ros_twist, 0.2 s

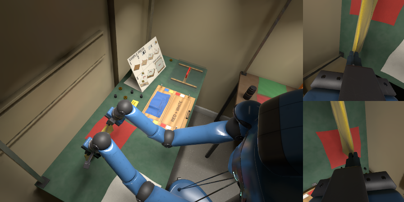R 708 -84 190, 46 0 -89, 89 0 46, 3. L 706 114 189, 47 1 -89, -89 0 -47, 3. Base. Camera 329 385 1069, 20 -63 -75, -91 -40 9

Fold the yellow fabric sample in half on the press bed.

right_twist: {linear: {x: 0.000, y: 0.000, z: 0.000}, angular: {x: 0.00, y: 0.00, z: 0.00}}
right_gripper: {position: 0.005}
left_twist: {linear: {x: 0.000, y: 0.000, z: 0.000}, angular: {x: 0.00, y: 0.00, z: 0.00}}
left_gripper: {position: 0.000}
cmd_vel: {linear: {x: -0.052, y: -0.263}, angular: {z: -0.01}}
